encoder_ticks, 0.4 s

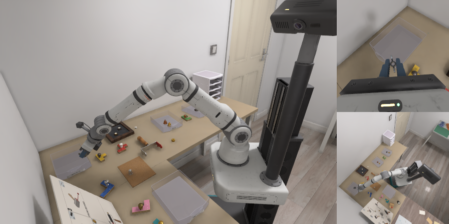R joints -11 42 82 -26 20 -147, 814 118 900, 63 -2 -78, -1 -100 2, 17. Torso joints 403. Base. Camera 299 794 1489, 10 -88 -46, -99 -10 -4
1919,2525,2976,1756,2275,374,17,403,0,0,2048

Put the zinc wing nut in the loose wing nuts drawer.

1930,2678,2676,1854,2439,303,0,403,0,0,2048
